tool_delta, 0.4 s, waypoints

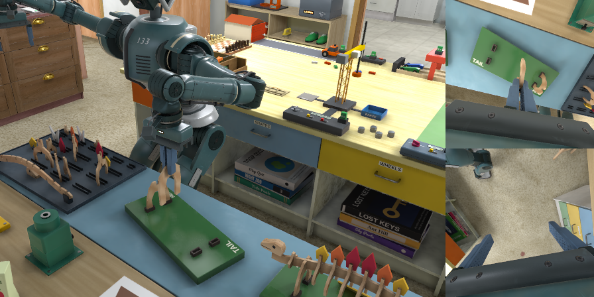R -802 466 1639, 1 100 1, -73 1 -68, 110. L -115 530 853, -1 100 0, -83 0 55, 5. Base. Camera 745, 1 49 87, 100 -3 0

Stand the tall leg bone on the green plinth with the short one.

R500500500 L503409533501500528495 B500500500
